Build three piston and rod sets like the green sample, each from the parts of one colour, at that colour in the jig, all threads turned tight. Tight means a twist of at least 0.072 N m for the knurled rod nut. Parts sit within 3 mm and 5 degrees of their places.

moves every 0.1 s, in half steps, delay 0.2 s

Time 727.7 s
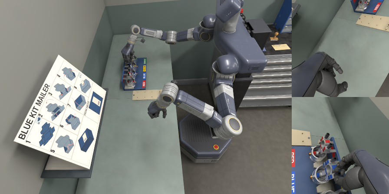C551 R448731533500600499431500427005t515536625i524557626m506556625r490541565l478539559e533710569 L500710387523597489586474457012t515473624i515435625m507457574r490460566l478461560e573687351

R504498502502538499500i497489496m499490495r500500497l501500498
R503498500502572499500l500500498
R504500499500590500500r500500497l500500498e515520505
R504498502500592500500t505519493l500500498
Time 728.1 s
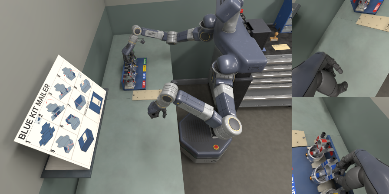C551 R448731533501600500418501442003t514538624i524556625m506556625r490541561l479539556e534712569 L500710387524597489586474457012t515473624i515435625m507457574r490460566l478461560e573687351

R503498500500592500500r500501497l500501498
R501498502500588500500
R503498503500556500500t510518493i498492497m500487494l500501498
Rt512518493r499501498
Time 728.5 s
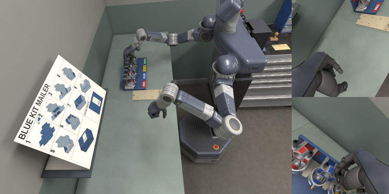C551 R449731533500600499400501507002t510539623i524554625m506557626r490541558l479540553e536715568 L500710387523597489586474457012t515473624i515435625m507457574r490460566l478461560e573687351

hold
R503498503500500500500
Rt510513495i498495497m499490495r500501499l500501499
Rt503505499i499498499m499496498r501500500l500501500
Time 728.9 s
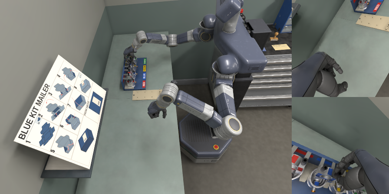C551 R449731533500600499403500523001t509539623i524553625m507558626r490542556l478541552e534715566 L500710387523597489586474457012t515473624i515435625m507457574r490460566l478461560e573687351

Rt500499500i500501500m500501500l500500501
Rt500498500i500502500m500502500r500499501l500499501
Rt501497500i500504500m500503500
Rt501496500i500505500m500504500
Rt503491500i501510500m500507499r500499504l501500502
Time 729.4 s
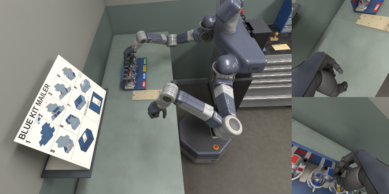C551 R449731533500600500403500523006t508537623i525555625m507560626r490542557l478541552e534715566 L500710387523597489586474457012t515473624i515435625m507457574r490460566l478461560e573687351

Rt504493501i500510500m500505499l501498503
Rt504495501i499507501m499502500r500501505l501499505
Rt503499501i499502501m499500500r500500505
Rt502500500i499499500l500500503
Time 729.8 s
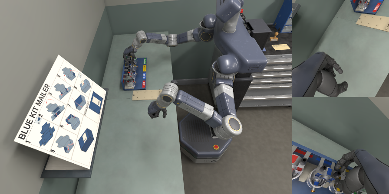C551 R449731533500600500403500523022t512529624i525566625m507566625r490540560l479539554e534715566 L500710387523597489586474457012t515473624i515435625m507457574r490460566l478461560e573687351

Rr500499503
Rl500500502
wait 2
R503478500500498500500r500500501
R503460497500492500500
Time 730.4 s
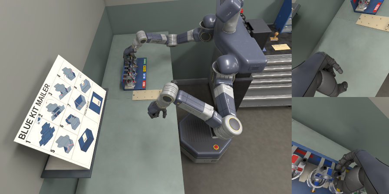C551 R449731533500600500403500523022t514529624i524565625m506566625r490540565l478539559e534715566 L500710387523597489586474457012t515473624i515435625m507457574r490460566l478461560e573687351

R502466490500474500500
R502484485500454500500e502490511
R501492483500444500500e505492514
R501496483500444500500
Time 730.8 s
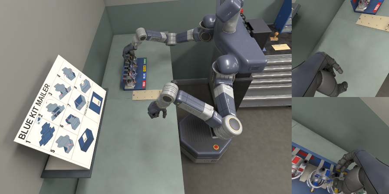C551 R449726532501600500401501514022t514529624i524565625m506566625r490540566l478539559e532712566 L500710387523597489586474457012t515473624i515435625m507457574r490460566l478461560e573687351

R501498483498444501500
R500498482498444501500
R501498480500444500500
R501498480500444500500
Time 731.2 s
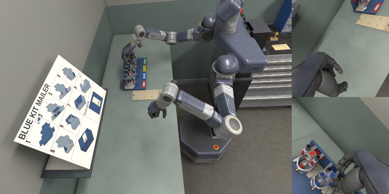C551 R448725528501600500404501472022t514529624i524565625m506566625r490540566l478539559e533711568 L500710387523597489586474457012t515473624i515435625m507457574r490460566l478461560e573687351

R502506485498450501500
R502516487498460501500
R502528493501478502500
R503532500501492502500
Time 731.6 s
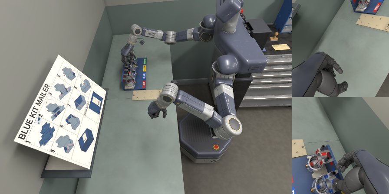C551 R448725523501600500423500436022t514529624i524565625m506566625r490540566l478539559e531709566 L500710387523597489586474457012t515473624i515435625m507457574r490460566l478461560e573687351

R504522502
hold
hold
hold
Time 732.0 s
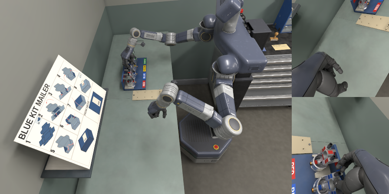C551 R448731522500600500431500428022t514529624i524565625m506566625r490540566l478539559e531711565 L500710387523597489586474457012t515473624i515435625m507457574r490460566l478461560e573687351

Rt501504500i500496500m500495500
hold
Ri500496500m500495500
Rt500503500i500496500m500495500
Rt500503500i500496500m500495500
